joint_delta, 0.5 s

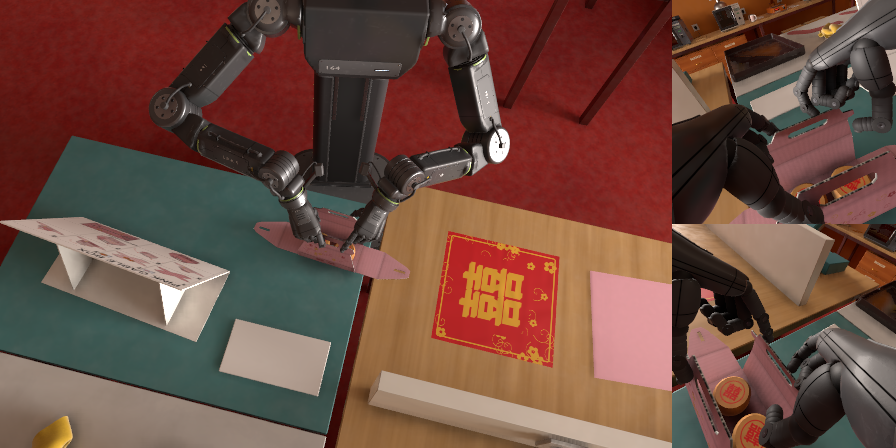R joints 50 48 -65 118 51 -60 59, 472 -76 136, -16 35 -92, 96 26 -7, 23, tips 13 14 91, 13 64 92, 5 36 63, -8 34 56, -18 33 50. L joints 31 27 -47 116 33 -69 52, 470 -10 133, -9 -42 -90, -96 27 -4, 56, tips 16 5 104, 13 -89 104, 5 -37 63, -8 -34 56, -18 -33 50. Torso joints 759. Base. Camera 1036 -88 1332, -44 3 -90, -2 100 5

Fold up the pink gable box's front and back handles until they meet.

R512499506471527508470499t500500500i500500500m500500500r500500500l500500500 L502495497484506491501501t499500500m500500500r500500500l500500500 B500500500
